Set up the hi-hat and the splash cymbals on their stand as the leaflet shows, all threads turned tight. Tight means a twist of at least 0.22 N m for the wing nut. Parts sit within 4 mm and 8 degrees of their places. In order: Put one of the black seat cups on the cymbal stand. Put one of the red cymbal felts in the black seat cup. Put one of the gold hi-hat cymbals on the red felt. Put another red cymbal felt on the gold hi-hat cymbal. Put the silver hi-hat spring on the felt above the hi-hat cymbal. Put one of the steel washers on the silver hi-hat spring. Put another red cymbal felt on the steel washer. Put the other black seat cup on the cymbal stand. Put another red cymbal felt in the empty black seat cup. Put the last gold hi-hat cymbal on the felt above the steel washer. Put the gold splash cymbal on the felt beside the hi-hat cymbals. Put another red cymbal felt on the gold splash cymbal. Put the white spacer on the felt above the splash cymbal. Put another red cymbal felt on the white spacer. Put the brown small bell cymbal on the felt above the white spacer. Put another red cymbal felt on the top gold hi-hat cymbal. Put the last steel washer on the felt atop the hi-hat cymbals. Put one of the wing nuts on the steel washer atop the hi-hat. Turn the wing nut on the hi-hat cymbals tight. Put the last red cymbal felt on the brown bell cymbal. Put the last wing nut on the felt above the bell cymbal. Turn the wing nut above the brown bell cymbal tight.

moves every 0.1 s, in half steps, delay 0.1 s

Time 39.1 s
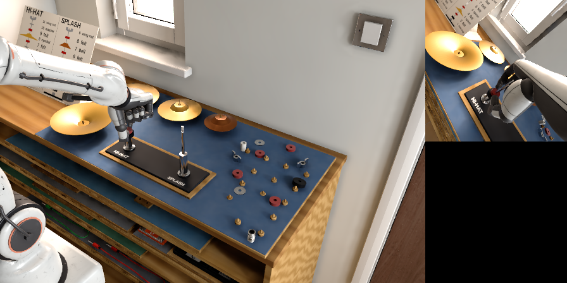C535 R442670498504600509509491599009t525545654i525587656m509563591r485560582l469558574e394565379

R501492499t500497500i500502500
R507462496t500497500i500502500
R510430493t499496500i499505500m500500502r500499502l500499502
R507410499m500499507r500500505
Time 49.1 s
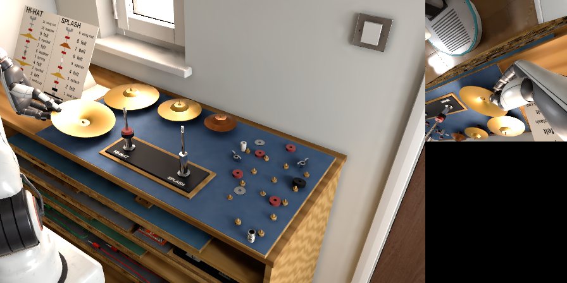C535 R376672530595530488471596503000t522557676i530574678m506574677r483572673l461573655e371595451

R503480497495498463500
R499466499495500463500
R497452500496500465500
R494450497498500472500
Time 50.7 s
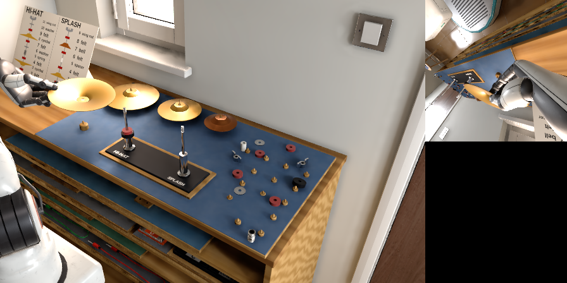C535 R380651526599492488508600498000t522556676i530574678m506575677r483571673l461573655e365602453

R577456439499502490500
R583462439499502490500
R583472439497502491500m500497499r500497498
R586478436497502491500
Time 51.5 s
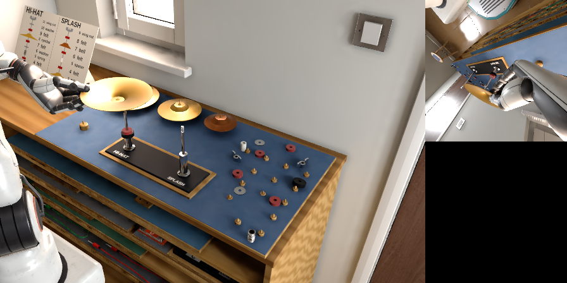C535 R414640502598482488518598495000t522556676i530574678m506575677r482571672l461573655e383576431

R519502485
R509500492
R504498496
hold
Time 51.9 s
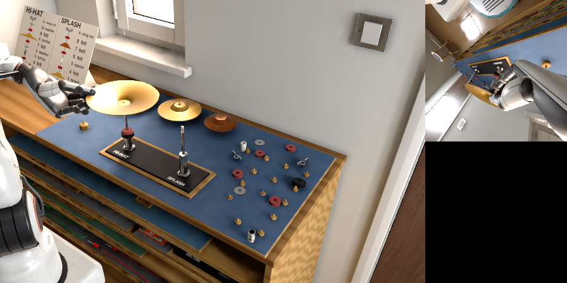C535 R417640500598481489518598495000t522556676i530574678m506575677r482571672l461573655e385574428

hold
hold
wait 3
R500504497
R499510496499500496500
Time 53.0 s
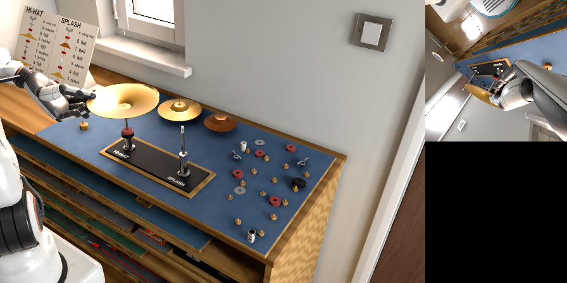C535 R417644499597480488519598495000t522556676i530574678m506575677r482571672l461573655e385575430

R501506499
hold
hold
hold
hold
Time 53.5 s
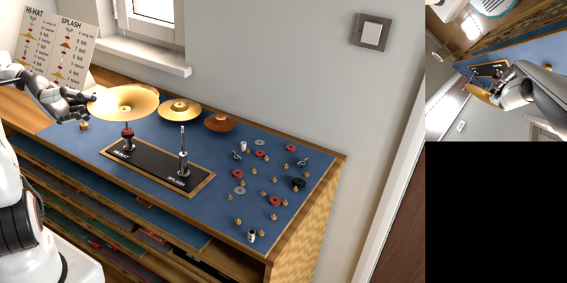C535 R417645499597480489519598495000t522556676i530575678m506575677r482571672l461573655e384575430

R501520499
R501542499
R501556499
R501558496
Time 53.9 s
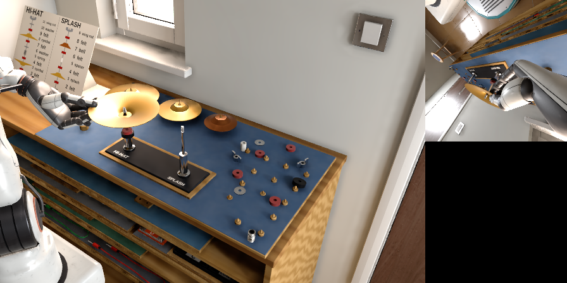C535 R417652499597480488519598495000t522556676i530575678m506575677r482571672l461573655e383576432

R501552496500500500500
R501538496
R501520499
hold
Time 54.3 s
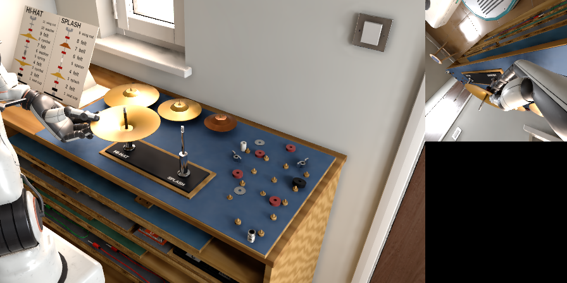C535 R417662499597480488519598494000t522556676i530575678m506575677r482571672l461573655e381580437

hold
hold
R501498496500500500500t501519493i499487495m500498499r501499500
Rt500506498i500496499m500499500r500499500
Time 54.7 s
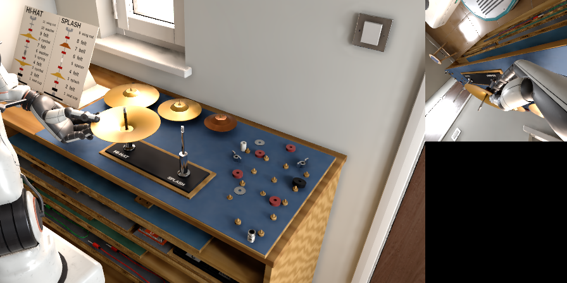C535 R417662499597481488519598495000t522556676i530575678m506575677r482571672l461573655e381580438

R501498499t500499500i500501500m500501500r500501500
Rt500499500i500501500m500502500r500501500l500502500
Rt500499500i500502500m500503500r500503500l500503500
Rt500499500i500503500m500503500r500503500l500504500
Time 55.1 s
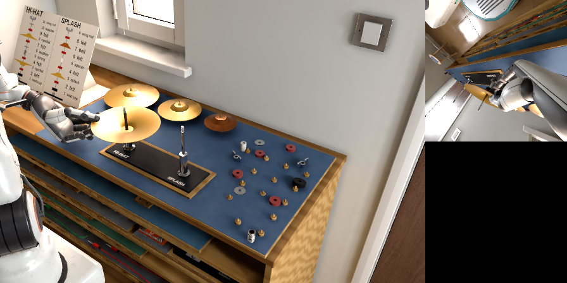C535 R417662499597481488519598495002t522553677i530576678m506576677r482572672l461574655e381580438

Rt500495499i500510501m500506500r500508500l500507500
Rt500489500i500514500m500511501r500509499l500515500
Rt500492500i500511499r500510500l500513500
Ri500505499r500511501l500511500
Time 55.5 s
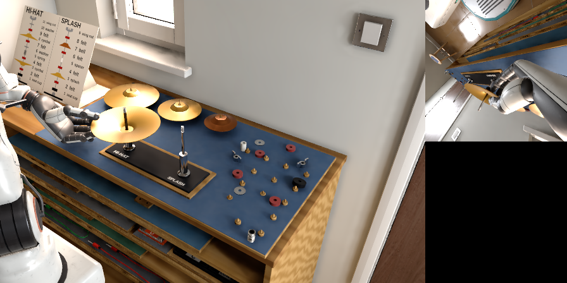C535 R417662499597481488519598494019t522546676i530587679m506585678r482580671l461585655e381580438

Ri500500499m500502500
Ri500499500m500501500
R499498499
R482496501
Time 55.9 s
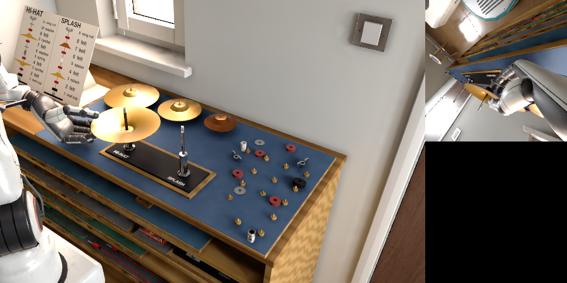C535 R417662499597480488519598494024t522544676i530589678m506589678r482590673l461593655e381580438

R462496504
R449496505
R449492505
R458470505
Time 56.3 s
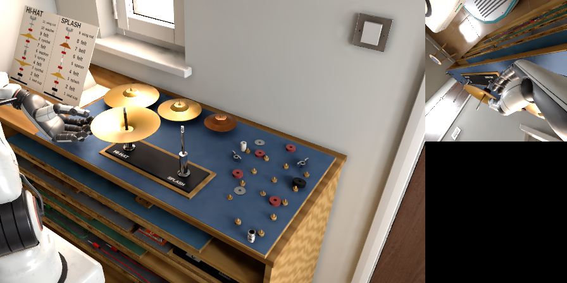C535 R409662500597481488519598494024t522544677i530589678m506589678r482590673l461593655e378582439

R472454505
R487464504
hold
hold
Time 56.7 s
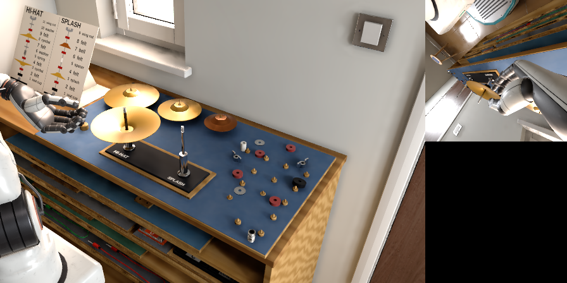C535 R403655502598481488518598495024t522544677i530589678m506589678r482590673l461593655e376581437

R503500497
hold
Rt499494502i499509503m500496496r500499499
Rt499476504i497528505m501480479r501485489l502494498
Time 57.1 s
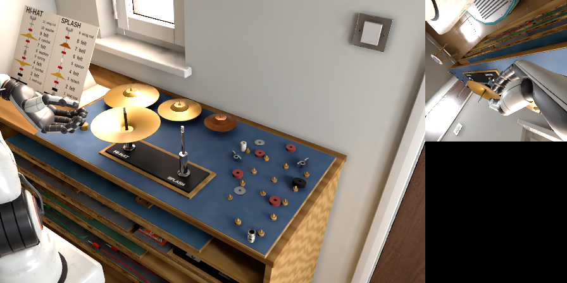C535 R403655501597481488519598494024t522544677i530589678m506589678r482590673l461593655e376582438

Rt499456502i494545502m502471453r503468464l508473482
Rt501451497i493544496m503479439r504467436l510462456
Rt501463495i495532494m502495454r502485438l507471440
Rm501501476r501498464l502489454
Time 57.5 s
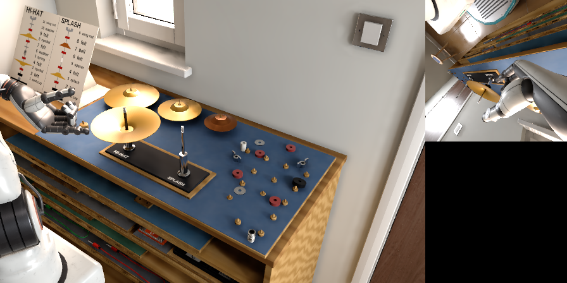C535 R403655501597481488519598494079t521497678i523635680m508560621r486554621l470558624e376582438

Ri499510497m500501491r500503485l499502477
Rr500501495l500501493
Rr500501496
R504498501t500507501i500497501l501500495
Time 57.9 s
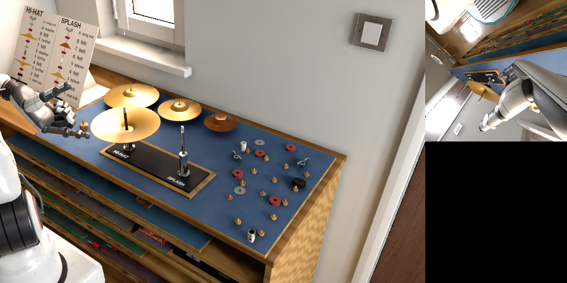C535 R403655501597481488519598494100t521484675i522649676m509562605r486557595l470555589e376582438

R524496522501502504500t500513502i500492502
R548494540503508509500t500516501i500489502l500501497
R574494553504516516500t500513500i500489501
R590494555505520523500t500510500i500488500
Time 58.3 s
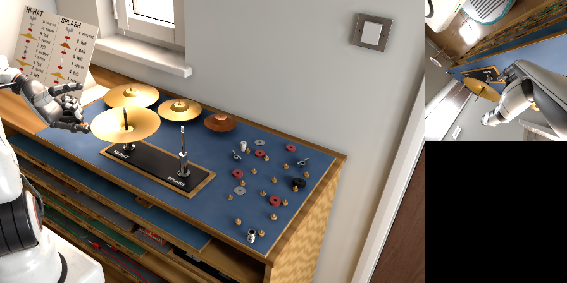C535 R410655507598485484514599495080t522499677i522639678m509562605r486557594l470555585e379582440

R603494551510524527500t500511500i500489500
R608494542514528528500t500514500i500489500
R611494531518530530500t500512500i500489500
R613494524522532531500t500509499i500490500
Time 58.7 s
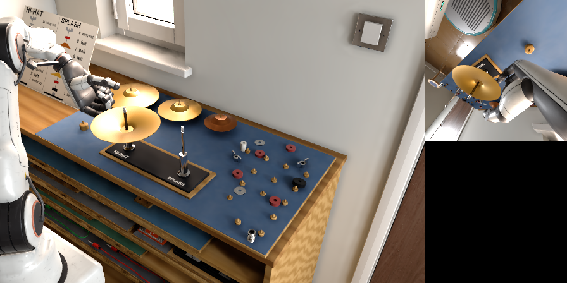C535 R432655517593507464494600502058t522514677i522624678m509562605r486557594l470556585e390585447

R616496516528536531500t500508494i500489498
R617498508531538529500t500509487i500489490
R615498500534538526500t500508485i500488483
R609500494535540524500t500503491i502489481
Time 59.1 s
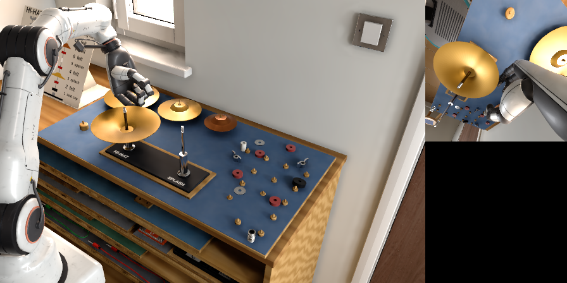C535 R456657520575535444476593526038t522526668i522608672m509562605r486557594l470556585e406587450

R608500490538542522500t502505490i502490488
R603502486539542517500t502509493i501497495
R599502481539542515500t501506494i500497499
R595504477541544513500i500497500
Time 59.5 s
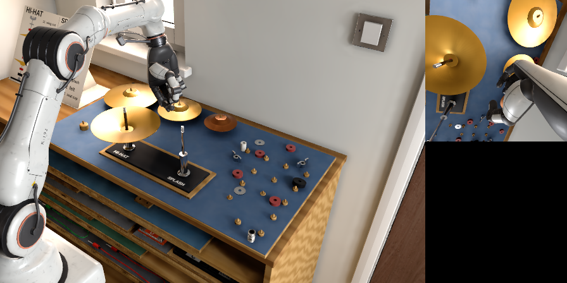C535 R477659518548561437476578558025t524534656i524598657m509562605r486557594l470556585e421586446

R592506474541544510500
R589508471539544509500
R588510470540544506500t500503500
R588512467540546503500t500503499i500498499r500500499l500500499
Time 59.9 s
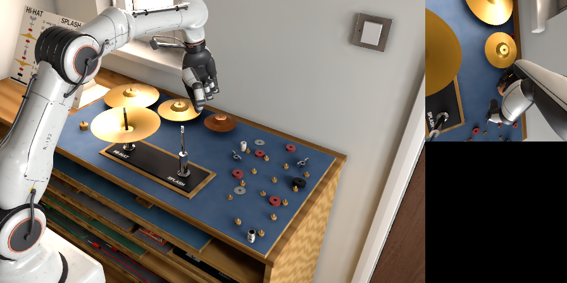C535 R496662513521581446495556582023t523535655i524596657m509562605r486557594l470556585e431583437

R582512464540546500500t501502500i500500499l501500500
R582516461538548499500t501501500
R583520459537548498500l500500501
R584524457537548495500
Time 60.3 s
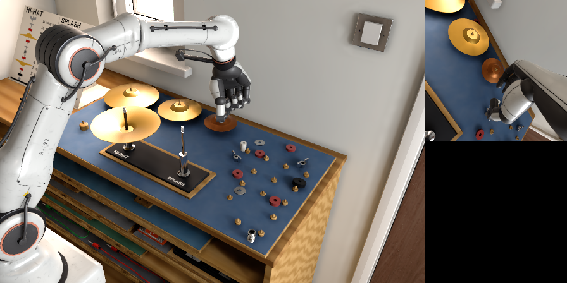C535 R514666507504594466526532591020t524537655i524596656m509562605r486557593l470556584e436579426

R583528456535548493500
R581534454535548493500
R574544458533546490500
R564552463528542489500
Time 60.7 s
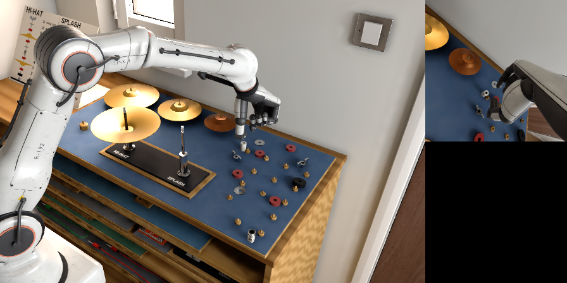C535 R533673499499600490558508581020t524538655i524596656m509562605r486557593l469556585e438577418

R540546478518528493500
R517538489
R503522497501504496500
R497512500
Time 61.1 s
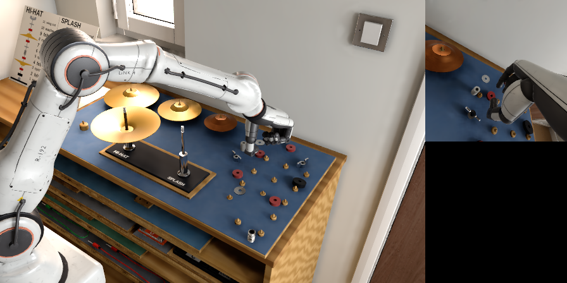C535 R541682495501600501571498570020t524538655i524596656m509562605r486557593l469556585e441577416

hold
hold
hold
R499498499
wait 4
R496498499
hold
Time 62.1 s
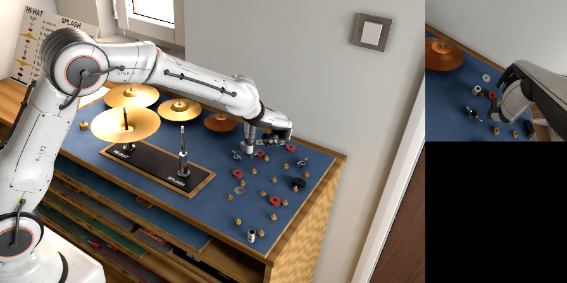C535 R541683496502600501571497570020t524538655i524596656m509562605r486557593l469556585e441578416

hold
hold
R497506500501500501500
R496512499
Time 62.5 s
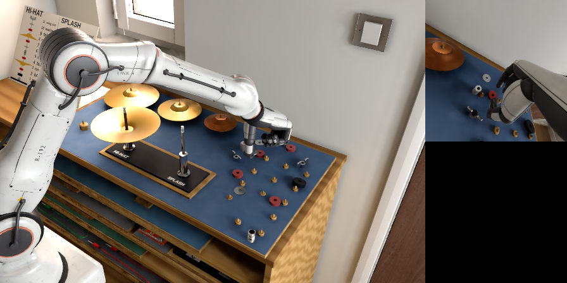C535 R541683496502600502571497570020t524538655i524596656m509562605r486557593l469556585e440577416

R497520497
R499522499
R499516499
R499504499
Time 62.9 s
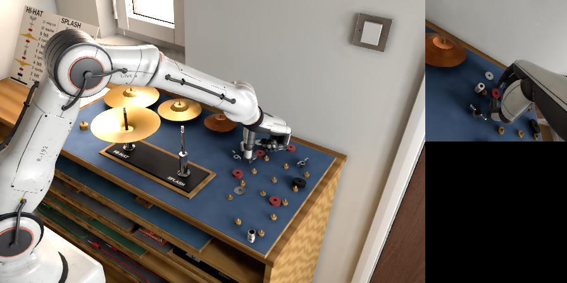C535 R540688496502600502572498570020t524538654i524596656m509562605r486557593l469556585e442578417

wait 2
Rt500505500i500496500
hold
Ri500496500
Ri500496500
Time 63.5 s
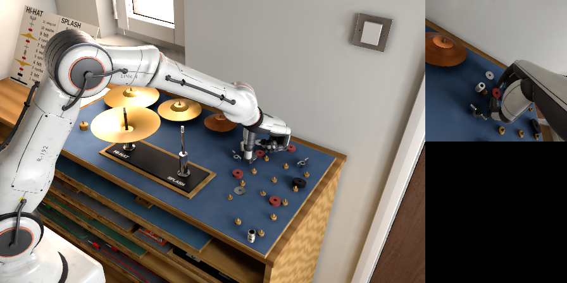C535 R540688496502600502572497570015t524541654i524593656m509562605r486557593l469556585e442578417

R499500499i500496500
Rt500501500i501495500
Rt500502500
Rt500499500i500500501
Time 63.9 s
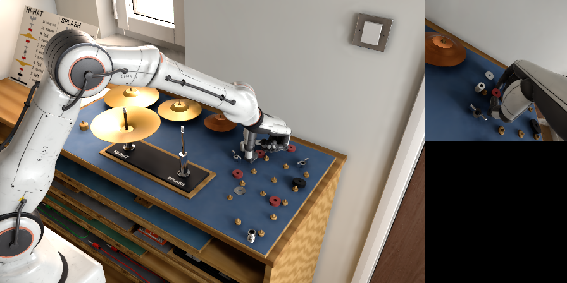C535 R541688496502600502571497570012t524543654i525590656m509561605r486557593l469556585e442578417

Rt500501499i500499499m500500499l501500499
Rt500502499i500497499m500500495r500500496l501500496
hold
Rt500503499m500500495r500500496l501501496
R499496499i500497499m500500496r500500496l501501496
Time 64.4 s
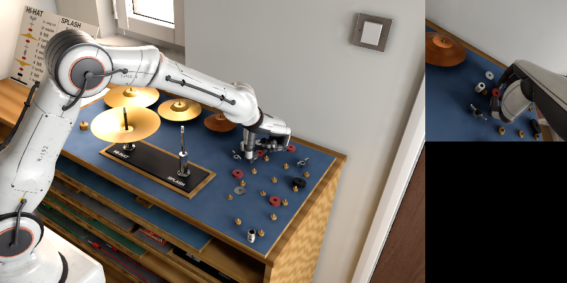C535 R541688496502600502571497570011t524543654i525589656m509562600r486557590l470556581e442578417

R499490499t500503499m500500496r500500496
R486472500m500500496r500501496l500501497
R467448501m500500496r499501496l500501497
R442436501500502500500m500501496l500501497
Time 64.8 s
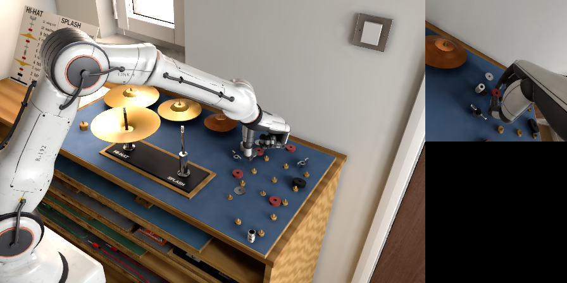C535 R539684496502600502571497570010t524544654i525588656m509562595r487557585l470557577e441578416

R422434500500504500500r499501498l500501497
R407436502500506500500t501503500i501497499m500501498r500502498
R402440500499506501500
R401446499497506503500
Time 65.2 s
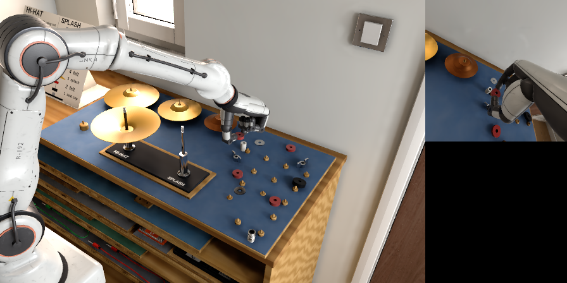C535 R521671496503600503574496567010t525544654i525588656m509563592r486559582l469558574e426570409

R400448500497506503500
R398450499499506501500
R395452499499506501500
R394454500499506504500
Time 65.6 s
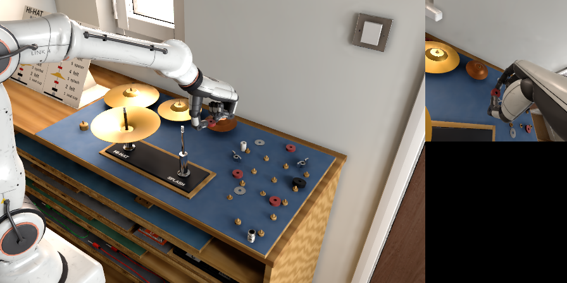C535 R500660496503600502577496563010t525544654i525588656m509563592r486559582l469559574e410565399

R392458502499506504500
R392464502499506504500
R392466502497506503500
R391472500497506503500
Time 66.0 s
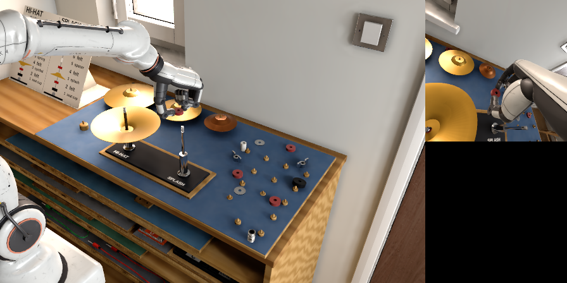C535 R477651496503600502581496559010t525544654i525588656m509563592r486559582l469559574e399564387

R390478501499506504500
R390482504500504503500
R395490504499504504500
R414498503
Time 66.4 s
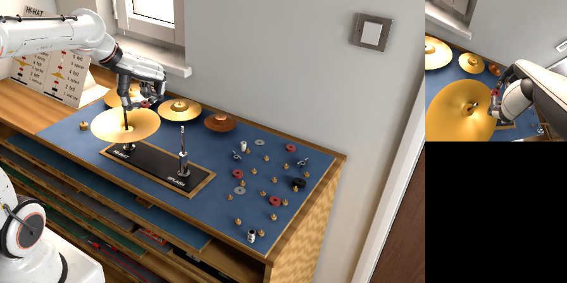C535 R453646496504600503583496555010t525544654i525588656m509563592r486559582l469559574e396565376

R441504502
R465504501
R482502501
hold
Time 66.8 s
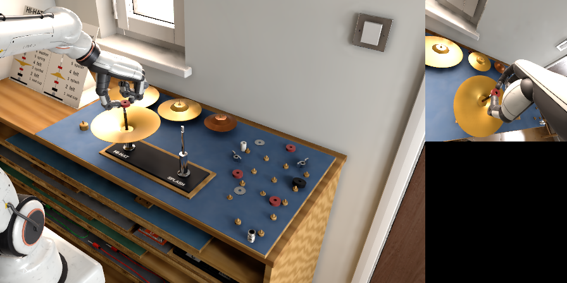C535 R442647497503600502584497555010t525544654i525588656m509563591r486559582l469558574e398566373

hold
hold
hold
hold
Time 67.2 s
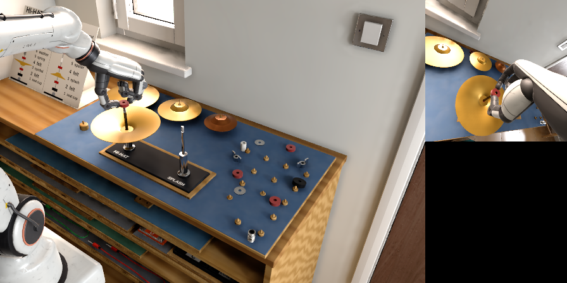C535 R441647497502600501584498555010t525544654i525588656m509563591r486559582l469559574e398566373

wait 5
R501500499
hold
hold
hold
R501502499499502501500
R503506497496502507500
R504508499494500508500
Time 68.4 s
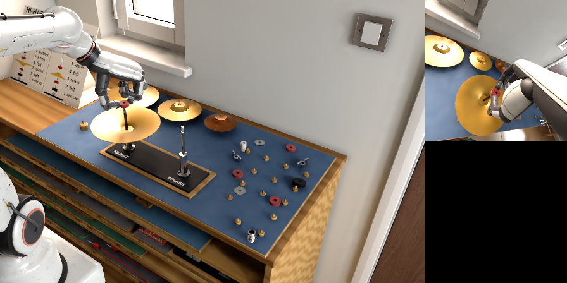C535 R441647497500600501584499554010t525544654i525588656m509563591r486559582l469559574e398565374

R501508499
R500508500
R500508497t500504499r499501499
R501508499
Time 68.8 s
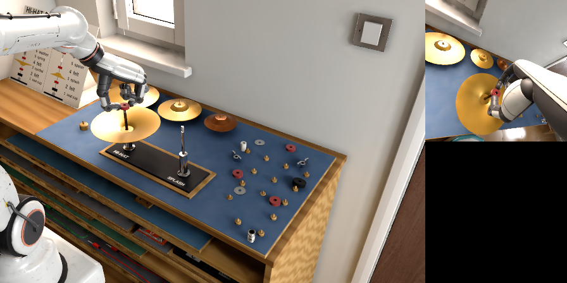C535 R441649497497600498584503554010t525544654i525588656m509563591r486559582l469558574e398565376

R501508499
R501506499
hold
hold
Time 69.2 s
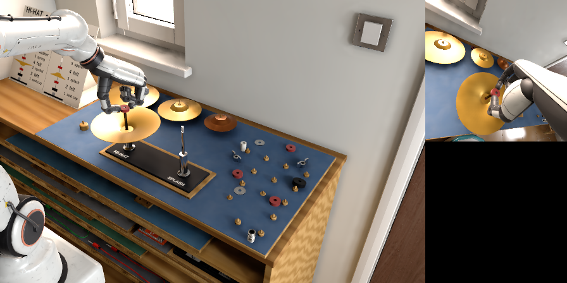C535 R441651497498600498584503554009t525545655i526588656m509563591r485560581l469559574e398565376

R501520499
R500538500
R500548500
R501548499i500498500r500501500
